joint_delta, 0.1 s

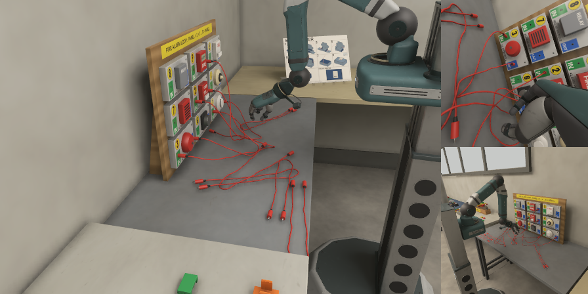R joints 0 52 135 -57 -35, 502 -4 924, 30 -34 -89, 88 46 12, 10, tips 15 29 124, 16 63 125, 6 44 75. Torso joints 796. Base. Camera 155 1236 1442, 34 -83 -45, -93 -36 -4

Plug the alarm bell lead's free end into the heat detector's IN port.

R462565494411356501t500500500i499500500m500500500 B500500500
